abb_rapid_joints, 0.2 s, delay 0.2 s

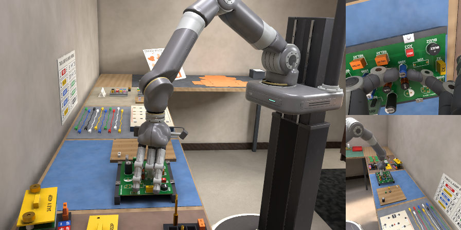R joints 0 52 16 89 -29 46 -45, 666 127 38, 3 3 -100, 56 82 4, 12, tips 0 -20 158, 30 110 169, 0 16 160, -30 106 171. Torso joints 802. Base. Camera 1043 994 518, -43 -85 -29, -90 44 3
MoveAbsJ [-0.1,51.9,15.9,88.8,-29.3,46.2,-44.5], vmax, fine, tool0;
g_MoveTo 11.8;
Set_thumb [0.0,-19.5,157.6];
Set_index [30.3,110.0,168.8];
Set_middle [0.0,15.6,160.0];
Set_ring [-30.3,105.6,170.7];
Set_torso [802.2];
Set_base [0.0,0.0,0.0];

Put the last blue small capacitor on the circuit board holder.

MoveAbsJ [-0.1,52.2,15.8,88.8,-29.3,45.9,-44.4], vmax, fine, tool0;
g_MoveTo 10.3;
Set_index [30.3,110.5,168.3];
Set_ring [-30.3,106.0,170.7];
